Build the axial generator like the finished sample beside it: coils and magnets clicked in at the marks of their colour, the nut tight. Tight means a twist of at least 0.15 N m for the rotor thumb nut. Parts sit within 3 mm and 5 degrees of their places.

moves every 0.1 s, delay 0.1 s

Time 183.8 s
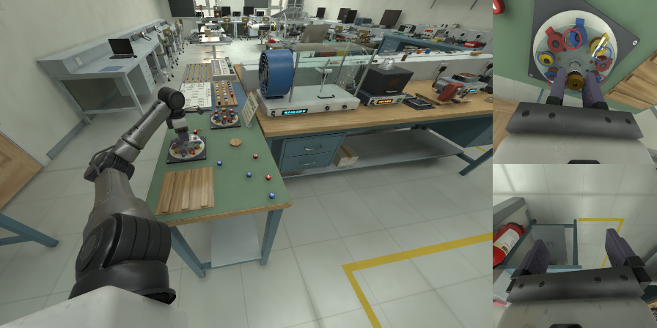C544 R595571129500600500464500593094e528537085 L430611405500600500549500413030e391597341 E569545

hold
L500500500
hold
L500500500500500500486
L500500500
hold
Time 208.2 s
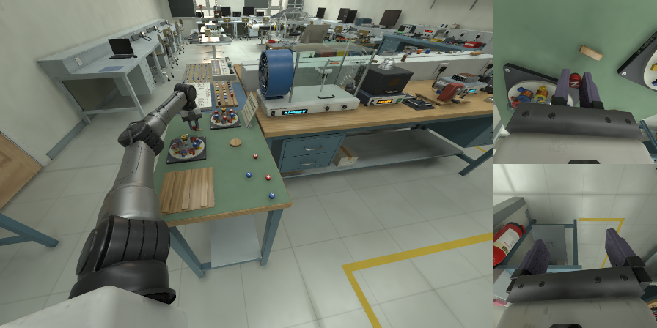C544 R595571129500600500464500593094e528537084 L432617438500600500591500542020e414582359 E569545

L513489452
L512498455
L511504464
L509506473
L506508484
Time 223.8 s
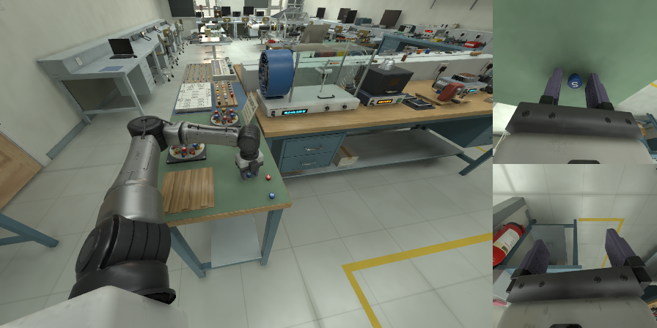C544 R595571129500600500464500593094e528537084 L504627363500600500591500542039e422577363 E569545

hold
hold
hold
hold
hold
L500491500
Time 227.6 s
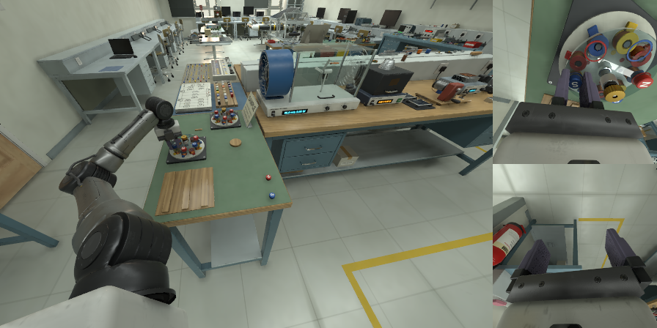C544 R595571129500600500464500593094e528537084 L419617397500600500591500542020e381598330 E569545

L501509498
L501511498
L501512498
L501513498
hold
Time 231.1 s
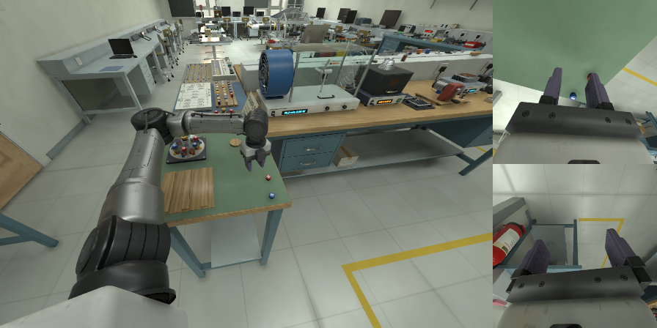C544 R595571129500600500464500593094e528537084 L511613361500600500591500542041e427571364 E569545

L531519492e535474503
L518517496e521484501
L508514499e511493500
L502508500e505494499
L500504500501500500500
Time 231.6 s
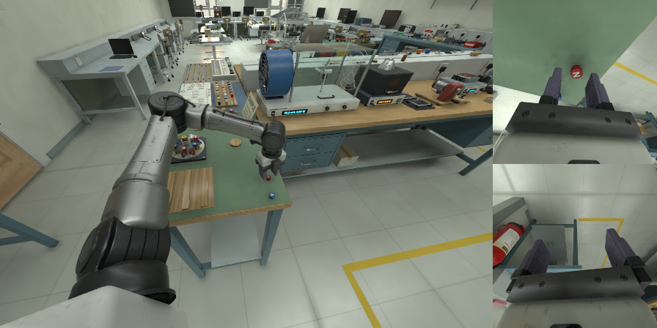C544 R595571129500600500464500593094e528537084 L523621359500600500591500542041e443560366 E569545

L500500500
hold
hold
hold
L501506501
L502511501
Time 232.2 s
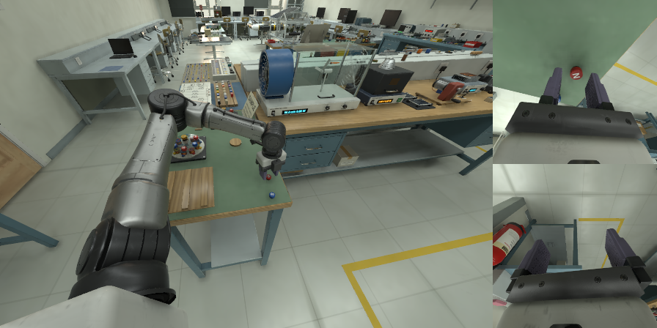C544 R595571129500600500464500593094e528537085 L523621359500600500591500542041e443558366 E569545

L502513501
L501510500
L500506500
hold
hold
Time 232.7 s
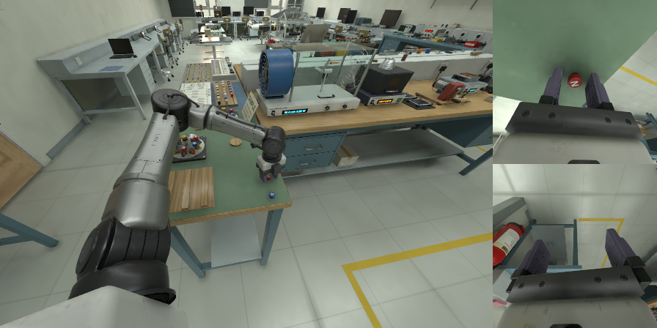C544 R595571129500600500464500593094e528537085 L523626359500600500591500542041e445558366 E569545

hold
L500500500500500500460
hold
hold
hold
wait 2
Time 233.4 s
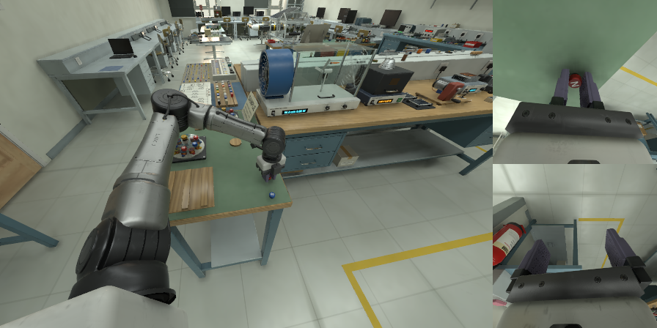C544 R595571129500600500464500593094e528537085 L523626359500600500591500542021e445558366 E569545

hold
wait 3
L500491500
L497482502
L484474508
L467472516
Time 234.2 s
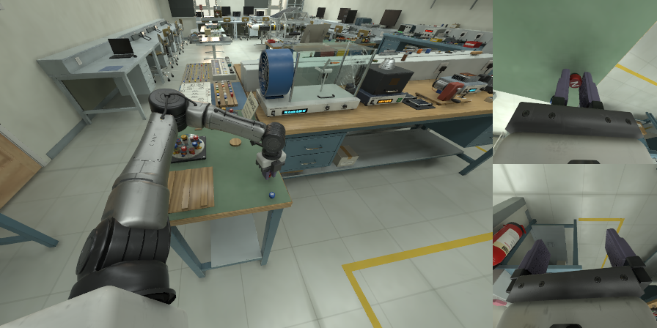C544 R595571129500600500464500593094e528537085 L522621360500600501591500542020e444558366 E569545

L452476523
L443482527
L439487529e452564483
L438489530e460557479
L437492530e464538478
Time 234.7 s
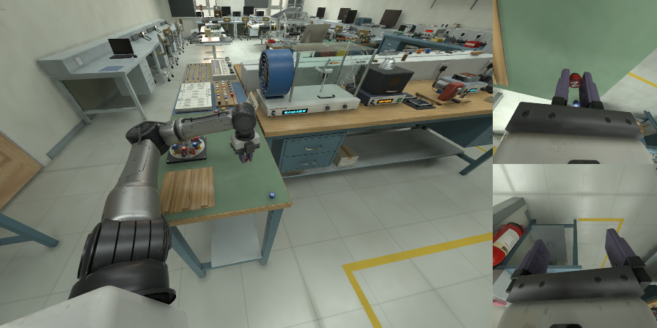C545 R595571129500600500464500593094e528537085 L497611372501600500591499542020e420582362 E569545

L437494531e465524478
L436494531e465512478
L436493531e467508478
L437494531e469501479
L437495531e472496481
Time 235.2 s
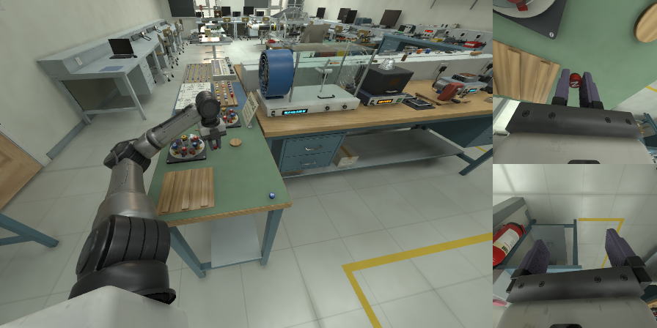C544 R595571129500600500464500593094e528537084 L465607387501600500591499542020e402595350 E569545

L437495531e475492483
L436495531e479492485
L437494531e484493488
L439495530e489493492
L445497528
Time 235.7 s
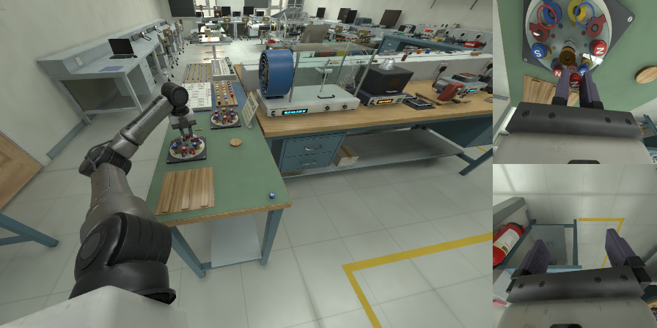C544 R595571129500600500464500593094e528537084 L433605402501600500591500542020e390592342 E569545

L453501524
L471512515e498504497
L488523506e501515497
L499524501e502517497
L501517500
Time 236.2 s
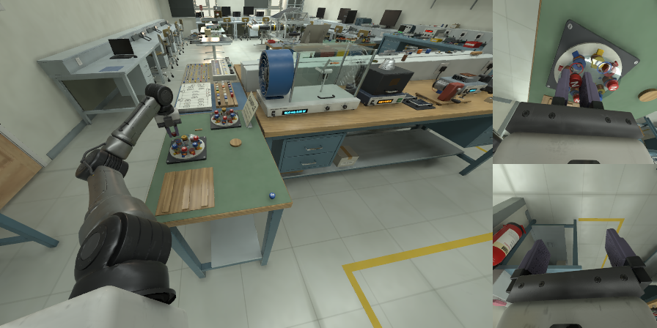C544 R595571129500600500464500593094e528537084 L417610410500600500591500542020e389593340 E569545

L501508501
hold
hold
hold
hold
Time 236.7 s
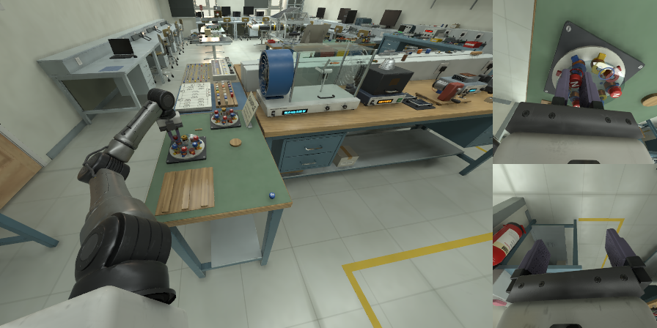C544 R595571129500600500464500593094e528537084 L417613410500600501591500542020e389596339 E569545

L500503501
L500505502499500500500
L500508502
L501508501
L501506500
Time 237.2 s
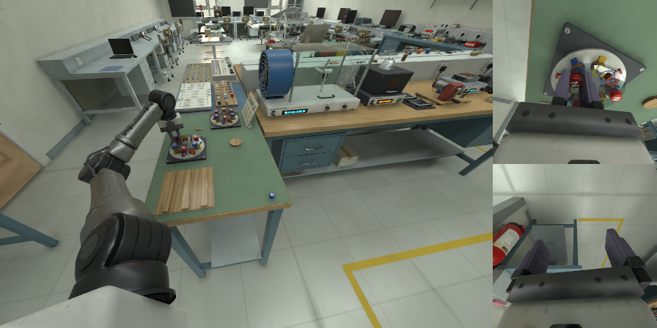C544 R595571129500600500464500593094e528537084 L418616411500600500591500542020e389596339 E569545

hold
hold
hold
L498505498
L498509497
L498511497
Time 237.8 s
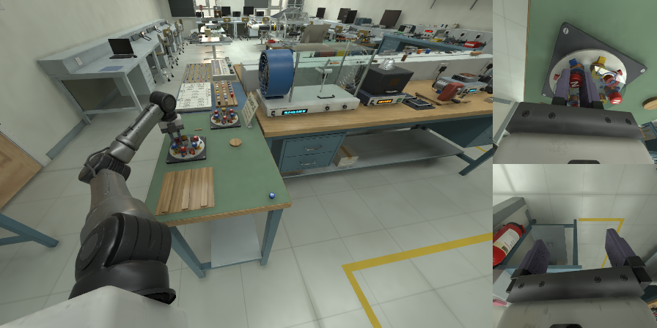C544 R595571129500600500464500593094e528537084 L418617410500600500591500542020e389597339 E569545

L498512497
L497512497
hold
hold
L497506497500499502510
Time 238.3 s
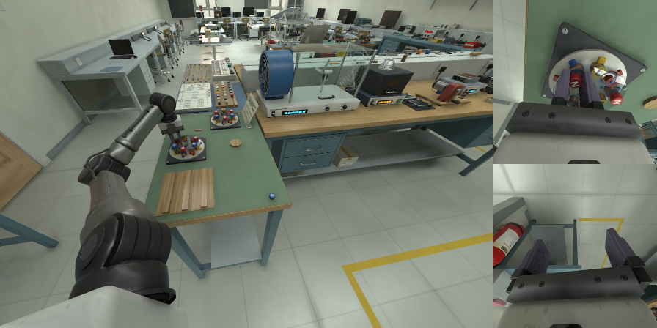C544 R595571129500600500464500593094e528537084 L418617410501600500591499541020e388598338 E569545

L497500497
L498499497
hold
hold
hold
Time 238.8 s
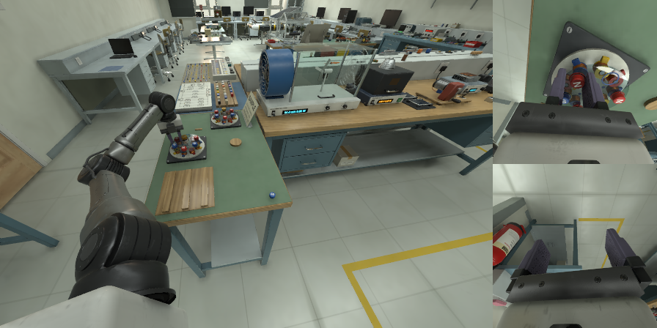C544 R595571129500600500464500593094e528537085 L417617410500600500591500542030e388597338 E569545

hold
L499500500
hold
hold
hold
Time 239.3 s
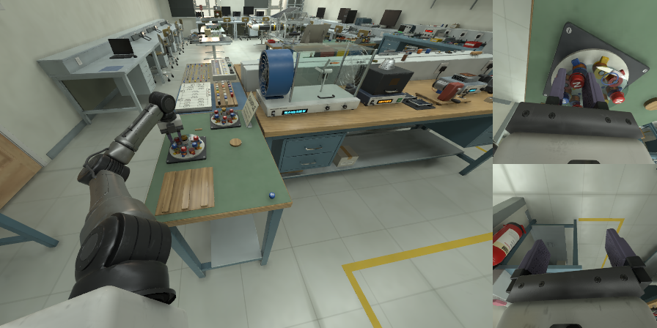C544 R595571129500600500464500593094e528537084 L417617410500600500591500542030e388597338 E569545

L500492500500500500511
L500480500
L501464500e501481507
L505457497e497470506
L524469484e495476502
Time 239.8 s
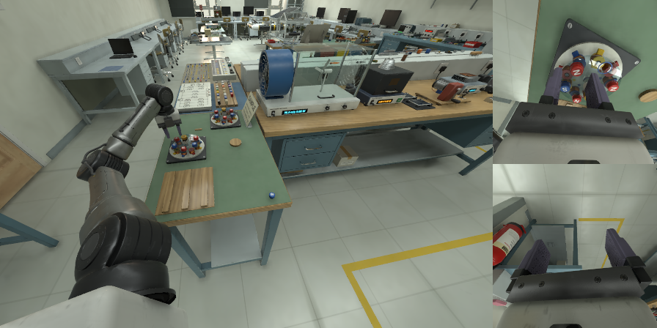C544 R595571129500600500464500593094e528537085 L417607410500600500591500542041e389594340 E569545

L544489470e497492499
L557502461e500503499
L560506459e504504503
L559506460e510506508
L558505461e514507511
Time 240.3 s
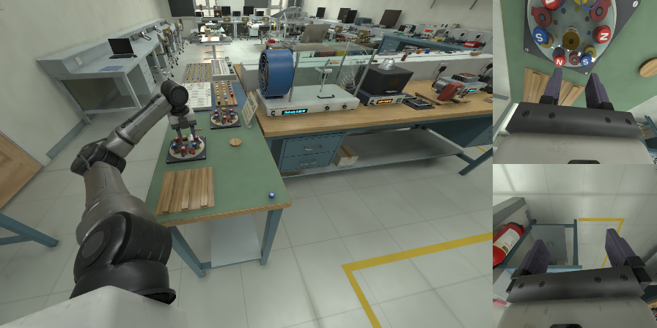C545 R595571129500600500464500593094e528537085 L441602394499600501591500542041e388589340 E569545

L558505460499500499500e517504514
L559506459e523505518
L559506459e527500521
L559505460e530491523
L559506461e533487524
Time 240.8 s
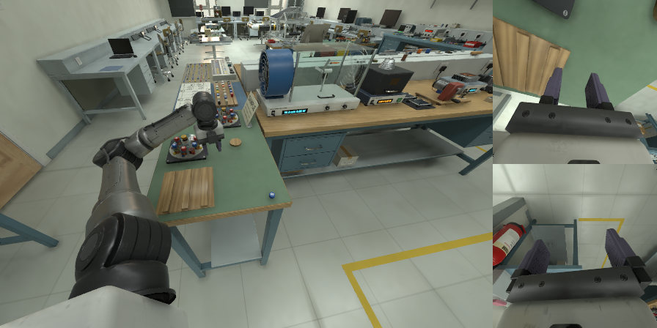C545 R595571129500600500464500593094e528537085 L470605374499600500591501542041e398591348 E569545

L559506460
L559507460
L558509460
L557511461
L556512462
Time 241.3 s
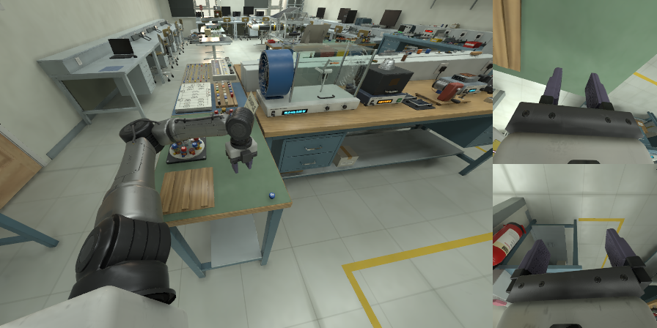C544 R595571129500600500464500593094e528537084 L499609354499600500591501542041e417579361 E569545

L552514464e557453512
L545515469e554455506
L534516477e545465501
L524519483e535475499
L514517490e524485498
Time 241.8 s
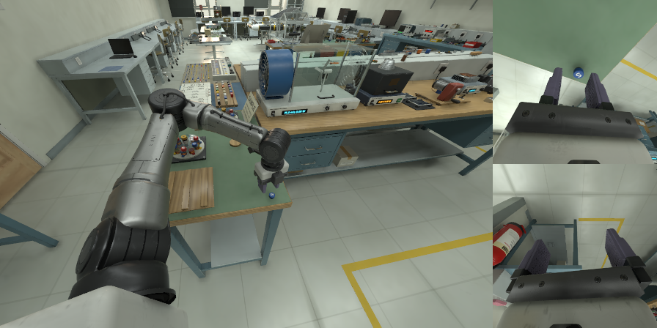C544 R595571129500600500464500593094e528537084 L522616339499600500591501542041e444558366 E569545

L507513496
L502508499
hold
hold
hold
hold
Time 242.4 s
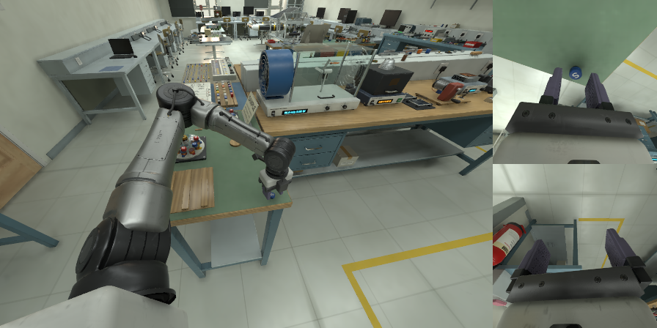C544 R595571129500600500464500593094e528537084 L524621337500600500591500542041e451554366 E569545

L500506501
L500512501e503498500
L500513501e506496499
L501510500e505495499
L501506500e504496499
Le501499500
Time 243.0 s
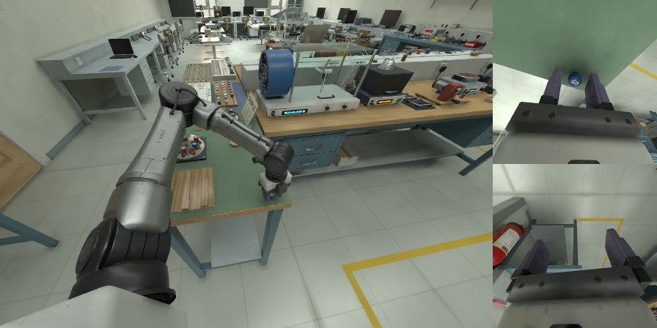C544 R595571129500600500464500593094e528537084 L525626337500600500591500542041e453553366 E569545

hold
hold
L500500500500500500460
hold
hold
hold
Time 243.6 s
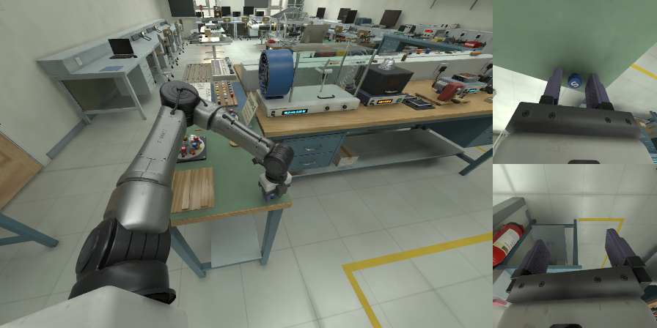C544 R595571129500600500464500593094e528537084 L525627337500600500591500542040e453553366 E569545

hold
hold
hold
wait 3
L499492500
L497483502
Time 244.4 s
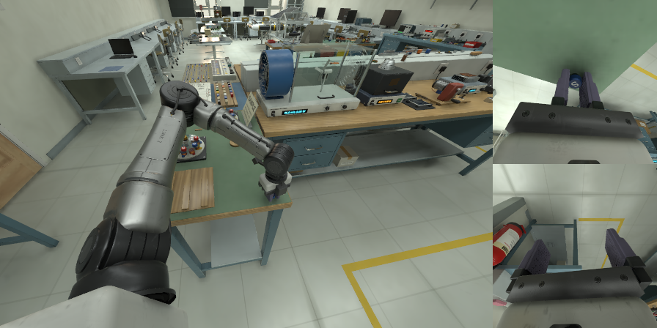C544 R595571129500600500464500593094e528537084 L525627337500600500591500542020e453553366 E569545

L487475511
L474473522
L461476533
L453482539
L449487542
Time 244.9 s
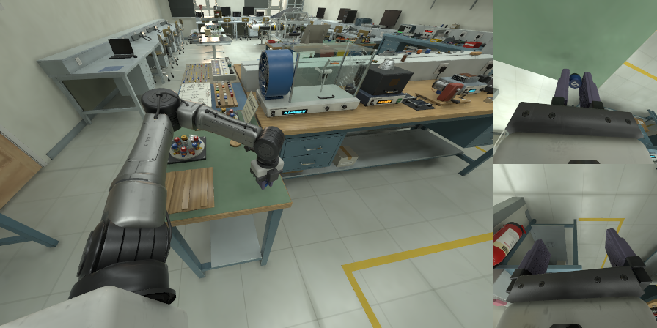C544 R595571129500600500464500593094e528537084 L515615345501600500591500542020e436560365 E569545

L449490542e453575483
L449492542e464560480
L448493544e467536480
L448494544e465519480
L447494545e469512481
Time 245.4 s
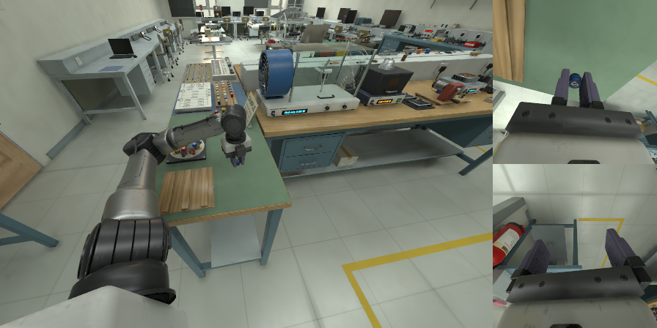C545 R595571129500600500464500593094e528537084 L490610366501600499591500542020e413592357 E569545

L448494544e474507483
L448495544e476501485
L448495544e478495487
L447495545e483494490
L447495545e486492492
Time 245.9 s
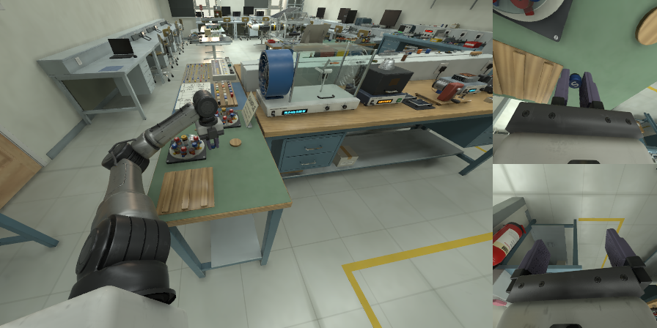C545 R595571129500600500464500593094e528537084 L463607388501600499591500542020e400594349 E569545

L448496544e491491496
L449496544
L451496543
L456497538
L463502531
